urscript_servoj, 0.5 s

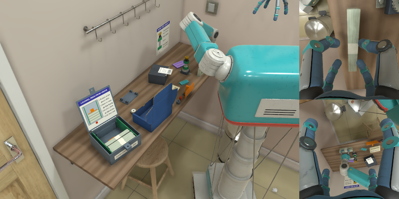R joints 125 31 -54 81 127 -115 4, 290 -11 535, 0 0 -100, 0 100 0, 126, tips 0 -73 123, 72 0 123, 0 72 123, -72 0 123. L joints 95 37 -114 73 -66 58 143, 540 194 83, 0 1 -100, -14 99 1, 48, tips 0 30 123, 30 0 123, 0 -31 123, -30 0 123. Torso joints 527. Base. Camera -899 510 1011, 75 3 -66, 4 -100 0
servoj([2.1819, 0.5409, -0.9366, 1.4223, 2.2120, -2.0076, 0.0662]) # right
rq_move(0) # right
set_thumb([0.000, -0.073, 0.123]) # right
set_index([0.072, 0.000, 0.123]) # right
set_middle([0.000, 0.072, 0.123]) # right
set_ring([-0.072, 0.000, 0.123]) # right
servoj([1.6637, 0.6471, -1.9917, 1.2804, -1.1510, 1.0041, 2.4934]) # left
rq_move(159) # left
set_thumb([0.000, 0.030, 0.123]) # left
set_index([0.030, 0.000, 0.123]) # left
set_middle([0.000, -0.031, 0.123]) # left
set_ring([-0.030, 0.000, 0.123]) # left
set_torso([0.527])
set_base([0.000, 0.000, 0.0000])

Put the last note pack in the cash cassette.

servoj([2.1817, 0.5421, -0.9361, 1.4232, 2.2126, -2.0080, 0.0662]) # right
servoj([1.6203, 0.6392, -1.9795, 1.2260, -1.1391, 0.9995, 2.4589]) # left
rq_move(161) # left
set_thumb([0.000, 0.028, 0.123]) # left
set_index([0.029, 0.000, 0.123]) # left
set_middle([0.000, -0.029, 0.123]) # left
set_ring([-0.028, 0.000, 0.123]) # left
set_base([0.000, 0.000, -0.0002])
